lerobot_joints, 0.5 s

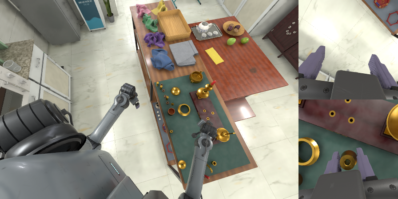R joints 12 3 -22 76 7 -60 16, 575 -138 145, 46 0 -89, 0 -100 0, 35. L joints -17 -5 16 111 5 -94 -21, 317 337 164, 0 0 -100, 0 -100 0, 94. Torso joints 669. Base. Camera 199 40 977, 25 26 -93, 72 -70 0
{"right_j1.pos": 12.1, "right_j2.pos": 2.8, "right_j3.pos": -22.3, "right_j4.pos": 75.5, "right_j5.pos": 7.1, "right_j6.pos": -59.9, "right_j7.pos": 16.1, "right_grip.pos": 38, "left_j1.pos": -16.6, "left_j2.pos": -4.6, "left_j3.pos": 16.0, "left_j4.pos": 111.1, "left_j5.pos": 4.9, "left_j6.pos": -94.0, "left_j7.pos": -21.4, "left_grip.pos": 100, "t1.pos": 669.5, "forward.pos": 0.0, "left.pos": 0.0, "turn_left.pos": 0.0}

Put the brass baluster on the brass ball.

{"right_j1.pos": 14.0, "right_j2.pos": 3.6, "right_j3.pos": -6.7, "right_j4.pos": 84.6, "right_j5.pos": -4.6, "right_j6.pos": -70.5, "right_j7.pos": 11.7, "right_grip.pos": 0, "left_j1.pos": -16.6, "left_j2.pos": -4.5, "left_j3.pos": 15.9, "left_j4.pos": 111.1, "left_j5.pos": 4.9, "left_j6.pos": -94.0, "left_j7.pos": -21.4, "left_grip.pos": 100, "t1.pos": 669.6, "forward.pos": 0.1, "left.pos": -0.1, "turn_left.pos": 0.0}
